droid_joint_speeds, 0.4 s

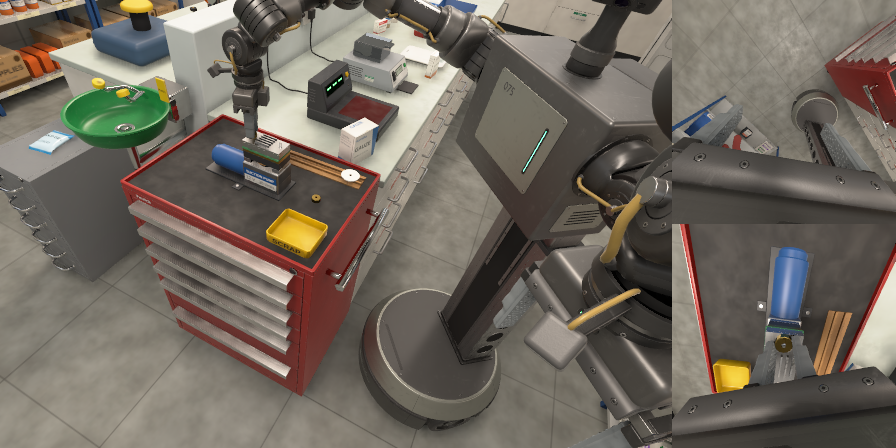R joints 115 17 -132 66 -68 35 -25, 648 -272 1048, 0 0 -100, -30 -95 0, 23. L joints -13 141 19 99 -78 48 120, 420 478 1255, 0 0 -100, 0 -100 0, 110. Torso joints 753. Camera 664 564 1576, -22 -66 -72, -97 21 10

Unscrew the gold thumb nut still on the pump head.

[-0.01, 0.01, 0.02, 0.01, -0.01, -0.03, -2.20, 1.00, 0.00, 0.00, 0.00, 0.00, 0.00, 0.00, 0.00, 0.00, 0.001]
